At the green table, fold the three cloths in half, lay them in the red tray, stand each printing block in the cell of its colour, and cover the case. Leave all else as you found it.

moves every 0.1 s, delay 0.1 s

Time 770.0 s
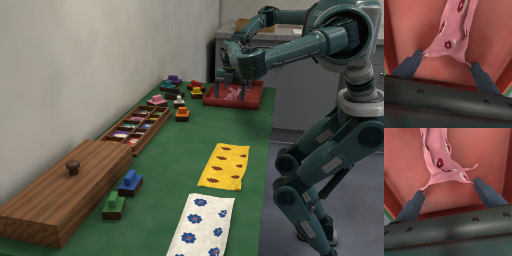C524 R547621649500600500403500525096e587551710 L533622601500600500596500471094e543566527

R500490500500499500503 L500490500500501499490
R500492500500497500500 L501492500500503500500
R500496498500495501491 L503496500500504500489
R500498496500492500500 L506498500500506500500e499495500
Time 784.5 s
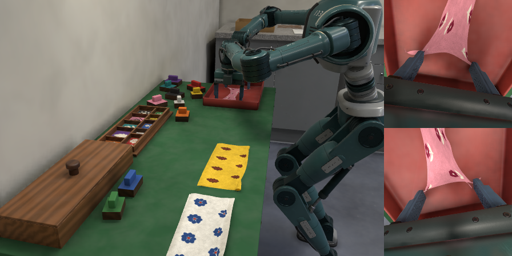C524 R547622650499600496404500528092e588552712 L532622598500600503596501473087e544567523

hold
L498519490496499500503
hold
L498519490495500500500
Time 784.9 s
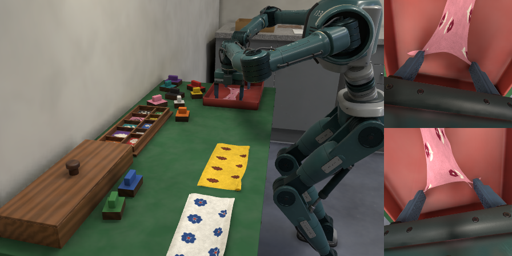C524 R547622650499600496404500528092e589552712 L532622598500600504596501473087e544567522

L498519490495500500500
hold
hold
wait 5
R503520508504500498503 L499518493495500500503
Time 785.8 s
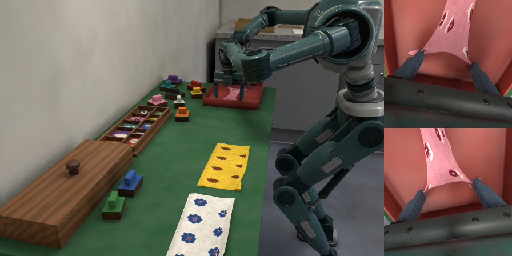C524 R547622650499600496404500528092e589552712 L532622598500600504596501473089e544567522

R502518505504500498497 L499517495495500500497
R502517502 L500515497
R501515500503499498497 L500514500
R500514497 L501513502497500499497
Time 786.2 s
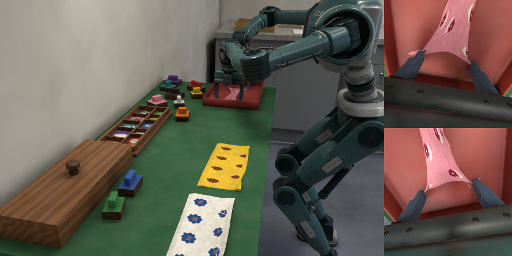C524 R547622650499600498404500528087e588552712 L532622598500600502596501473086e544567523

R500513496501500499500 L501512503
R500512496 L502511502
hold
hold
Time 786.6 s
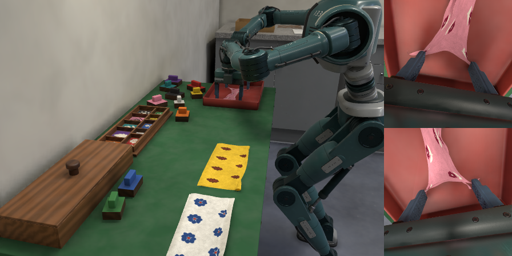C524 R546622649500600500404500528087e587552710 L532622599499600500596501473083e543567525

R501512499500500499505
L501511501500500498505
R501511499
R501507499500499499497 L501506500
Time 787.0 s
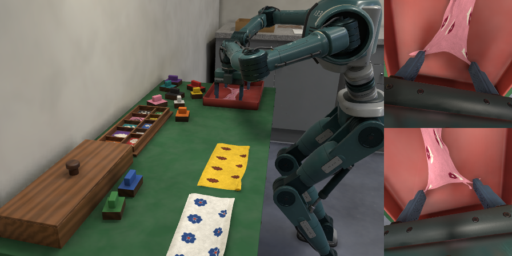C524 R546622649500600500404500528091e586552710 L532622599499600501596501473087e543567525

R501502500 L501501499499500499497
R501495500 L500494500
R500488500500500499494 L500487500499500499495
R500484500500500500500 L501483500e498490500
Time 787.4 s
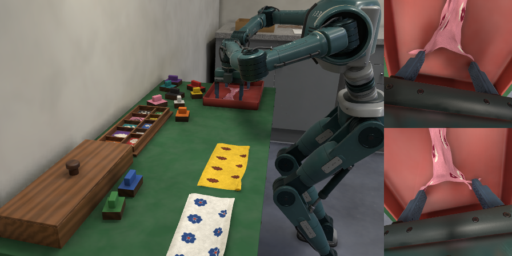C524 R547620649501600500404501527083e586551710 L532621599500600500596500473081e543567525

R500485501500499500494 L501485499500499500494e498488499
R502485501500498500500 L502486497500498500500e499491498
R503485502500498500494 L502486496500497500495
R504487503 L503486496
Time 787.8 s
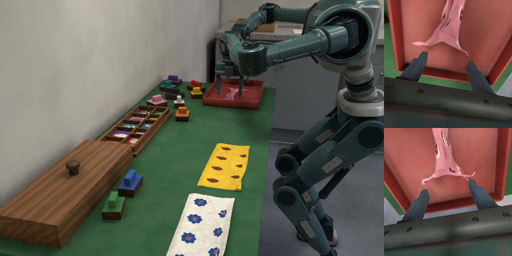C524 R547613649501600500403501526072e587548711 L533614599500600500597500475071e542562524

R504489503500499500500 L503488497500498500500
L502493498
L501499499
R500501500
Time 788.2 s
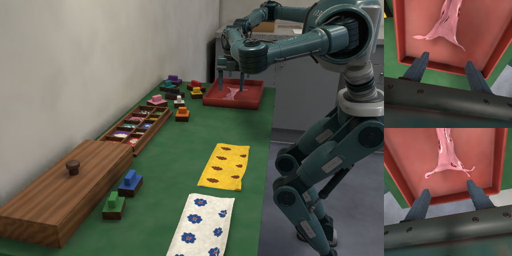C524 R548609650500600500403500524070e588545712 L534609597500600500597500477070e542560523

hold
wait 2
R503501494500500501496 L504501496500500501496
R506501488501500503489 L508501492501500503489
R509501482501500505500e494496494 L511501487501500505500
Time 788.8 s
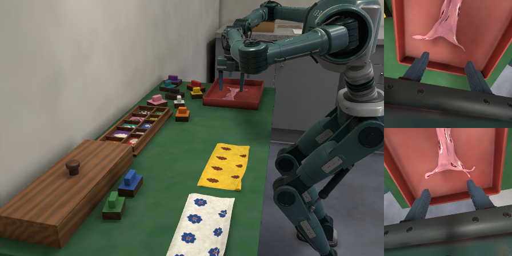C524 R548609650500600500403500525070e588545712 L534609597500600500597500477070e543561523

R511501478501500506492 L513501485501500506494
R512501477501500506500 L514501484501500506500
R512501478502499506493 L514501484502500506493
R511500479502500506500 L513501485502500506500
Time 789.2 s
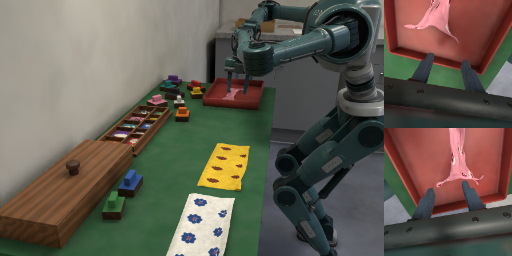C524 R552610642493600502403493524052e585544709 L539610592492600501597508477053e545560515

R511500478501500506493 L514501485501500505493
R512501477501500506500 L514501484501500505500
R512501478501500506496 L514500484501500506496
R510501481501500505500 L512500486501500506500
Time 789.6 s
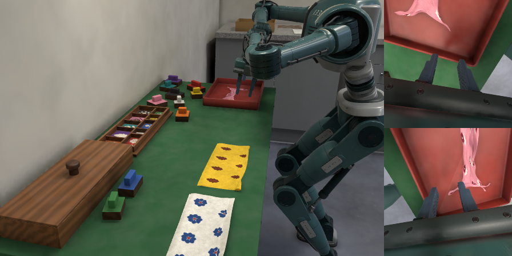C524 R558610632483598504404483524038e580544702 L546610585483598504596517478039e549561508

R507500485501500504500 L510500490501500504500
R504500491 L505501495
hold
hold
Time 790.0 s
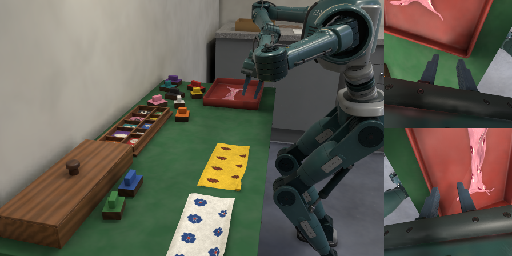C524 R561610625477597506406476524034e576544696 L550610580477597505595524478035e552561503

L500500500
hold
B500501500
B500504500
B500507500
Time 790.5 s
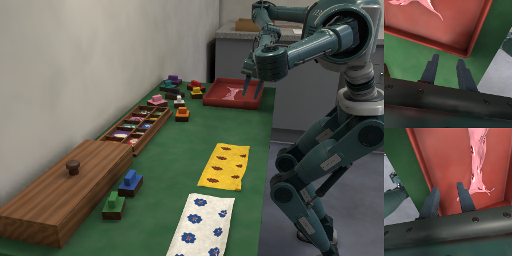C524 R561610625477597506406477524034e576544696 L550610580477597505595523478035e552561503

B499509500
B499512500
B499514500
B500517500
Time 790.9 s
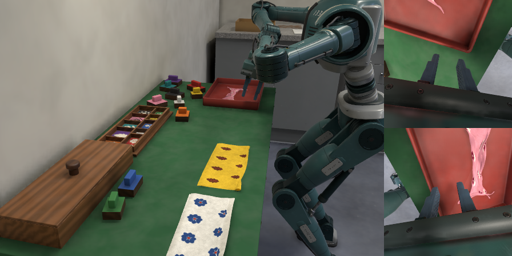C524 R560610622477597506406477524034e575544692 L549610577477597505595523478035e552561499

B500520500
B499522500
B499524500
B499526500
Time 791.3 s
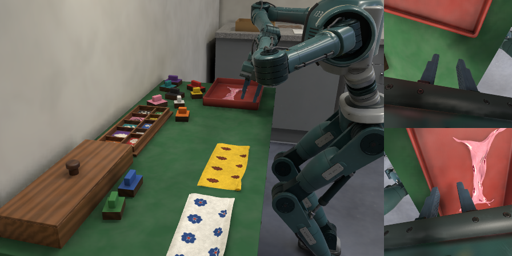C524 R558610614477597505406477524034e573544685 L547610569477597505595523478035e550561492

B499529500
B499530500
B499532500
B498534500
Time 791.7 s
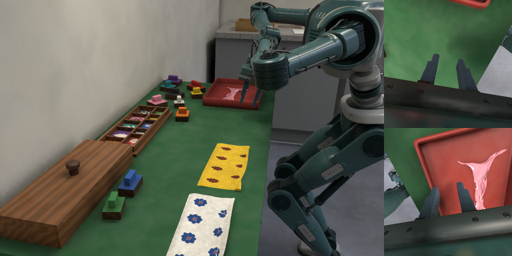C524 R556610602477597506406477524034e571544673 L545610557477597505595523478035e547561480

B498536500
B498537500
B499538500
B499538500
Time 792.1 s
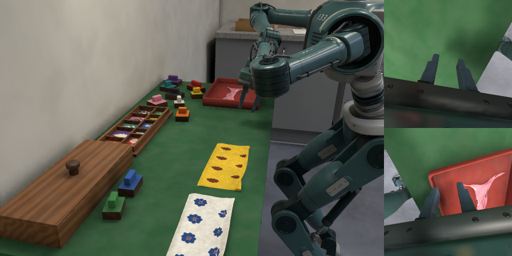C524 R554610590477597506406477524034e568544658 L542610545477597505595523478035e545561466

B499540500
B498541500
B498541500
B498541500
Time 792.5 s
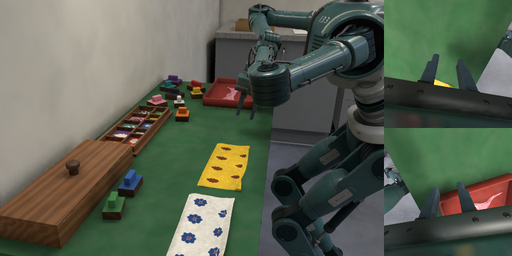C524 R550610573477597506406477524034e565544642 L539610529477597505595523478035e541561449

B499541499
B499541499
B498541500
B498541500
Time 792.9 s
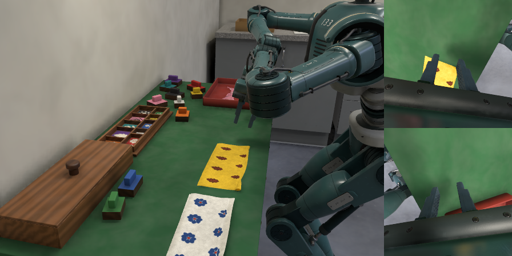C524 R546610557477597506406477524034e561544625 L535610512477597505595523478035e537561432

B498540500
B499540500
B499538500
B498538500
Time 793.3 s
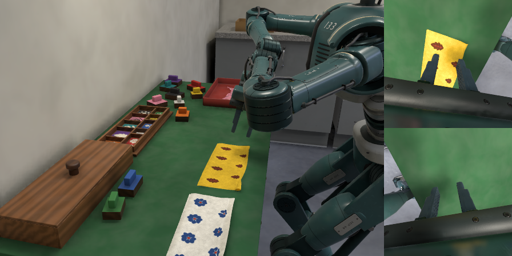C524 R542610538477597506406477524034e558544608 L531610493477597505595523478035e534561416

B498536500
B498535500
B499534500
B499532500
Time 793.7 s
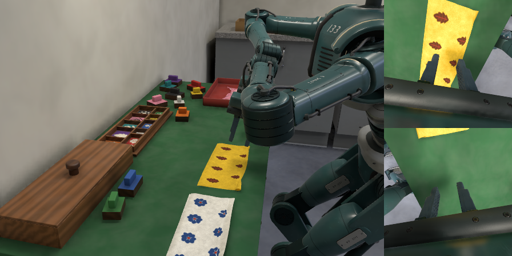C524 R539610523477597506406477524034e555544593 L528610478477597505595523478035e531561401

B499530500
B499527500
B499526500
B499524500
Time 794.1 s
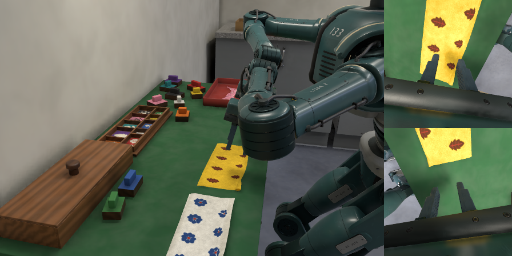C524 R537610510477597506406477524034e552544581 L525610465477597505595523478035e528561388

B499522500
B499519500
B499516500
B500513500
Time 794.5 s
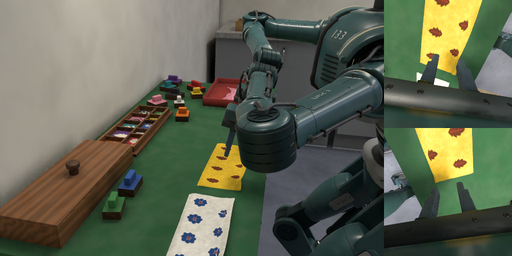C524 R535610501477597506406477524034e550544572 L524610456477597505595523478035e526561379

B500511500
B500509500
B500506500
hold
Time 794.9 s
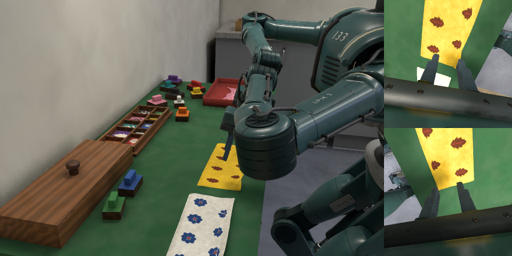C524 R534610496477597506406477524034e549544567 L522610451477597505595523478035e525561374

hold
hold
hold
hold
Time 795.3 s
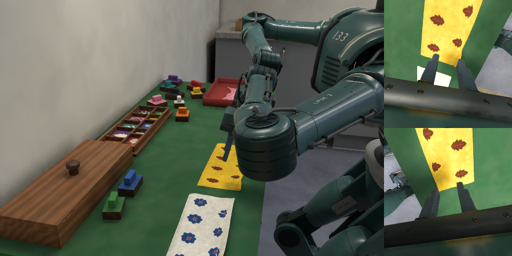C524 R534610496477597506406477524034e549544566 L522610451477597505595523478035e525561374

R501505499499500496497 L503505498499500495496
R503510497498500491492 L505510497498500491491
R504513496497500487500 L506513496497500488500
R505514496496500487496 L507514496497500487497
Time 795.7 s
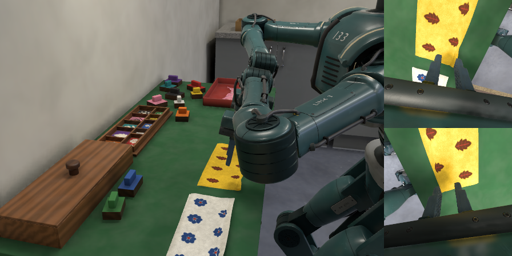C524 R534613495486599504404485524026e549546567 L524613450485599503596515478026e525561373

R504515498497500489500 L506515497497500489500
R503515499498500493500 L505515498498500492500
R503514499499500496500 L503514499
R502512499 L502512500
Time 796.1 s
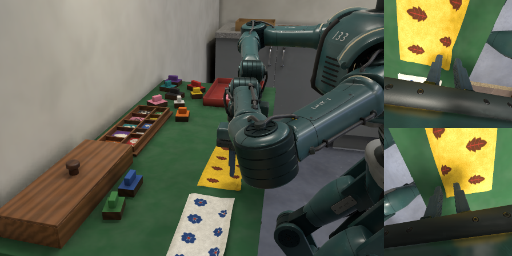C524 R536618494499600500403499525022e549551567 L526618449499600500597501477023e526564374

R501507499 L501507500
R500502500500500500503 L500502500500500500503
R500500500
R500500500500500500495 L500500500500500500495
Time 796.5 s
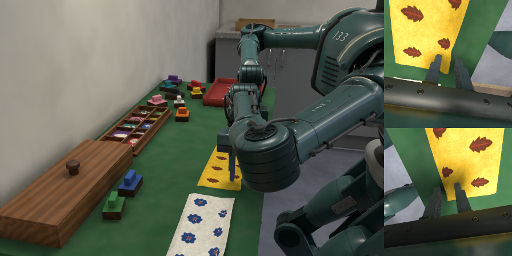C524 R536621494500600500403500525025e549553566 L526621449500600500597500477026e526565374

hold
hold
hold
R500502500 L500502500
R500503500 L500503500
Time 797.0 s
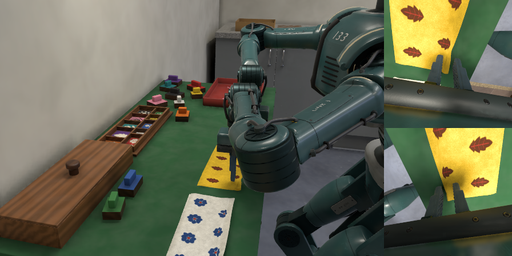C524 R536621494500600500403500525020e549553566 L526621449500600500597500477021e526565374

R500504500 L500504500
R500504500 L500505500
R500504500 L500505500
R500504500 L500504500
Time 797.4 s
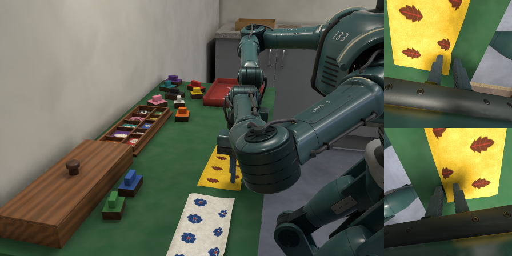C524 R536623494501600500403500525020e549554566 L526623449500600500597500477021e526566374

hold
hold
hold
R500501500500500500497 L499502500500500500497
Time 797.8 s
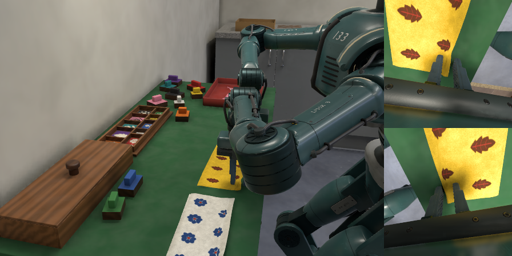C524 R536624494500600500403500525020e549554566 L526624449500600500597500477021e526566374

R499501500500500500494 L498502501500500500494
R499501501
R499501501500500500497 L500501500500500499497
L499501500
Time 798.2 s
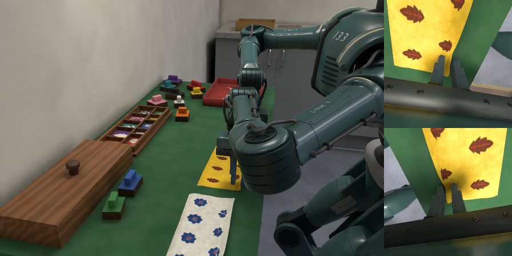C524 R536624494500600500403500525014e549554566 L526624449499600500597501477015e526566374

R499501500500500500497 L499502500500500500497
hold
R499501500 L500501500500500499497
R498501501 L499501500
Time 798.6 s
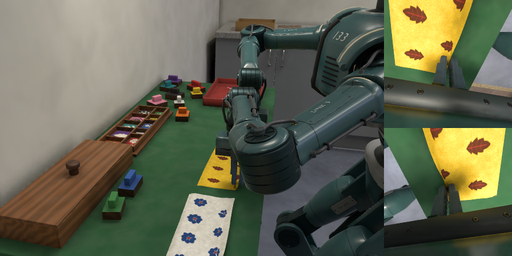C524 R536624494500600500403500525006e549554566 L525624449499600500597501477003e526566374

R498501501500500500497 L499502500500501500505
L498502500
R498501500 L498501500500500500495
hold
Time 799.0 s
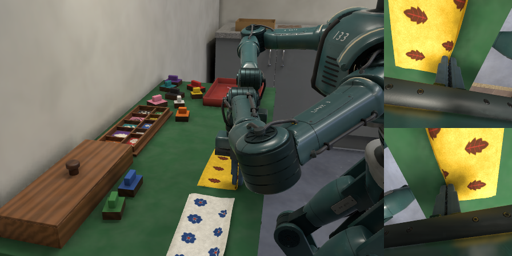C524 R535624494500600500403500525002e549554566 L525624449500600500597500476003e526566374

R498501501 L498502501
hold
hold
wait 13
R498497500 L497497500
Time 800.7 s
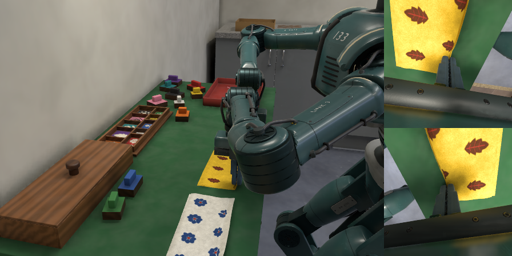C524 R535624494500600500403500525002e549554566 L525624449500600500597500477002e526566374

R497492501 L496492501
R495486501 L495487501
R494483502 L495484501
R492481502 L492481502
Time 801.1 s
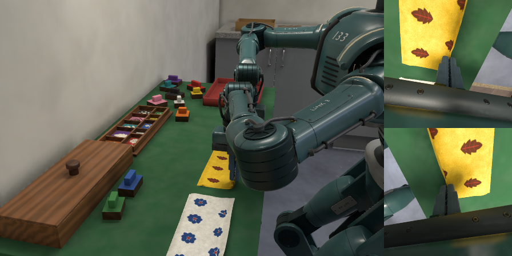C524 R533619495500600500403500525002e549553567 L523620449500600500597500477002e526565374

R490480502 L490479503
R488480503 L488479503
R488480503 L488480503
R488481504 L488481503
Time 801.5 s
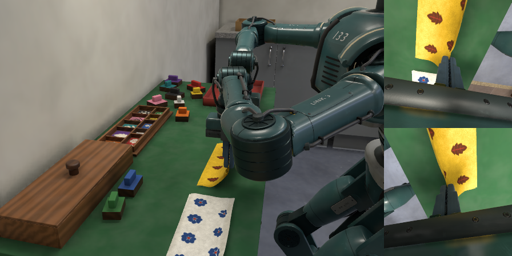C524 R529611496500600500403500525002e549548567 L519611450500600500597500477002e524561375

R488482503 L489482503
R489483503 L489483503
R489482502 L490482502
R490481502 L489481502e496488504
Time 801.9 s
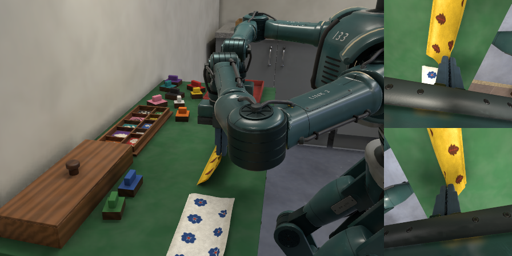C524 R524603497500600500403500525002e549544568 L514604452500600500597500477002e522558377

R490480503 L489480503
R489479503 L489479503
R489479503 L490479503
R490480502 L491480502
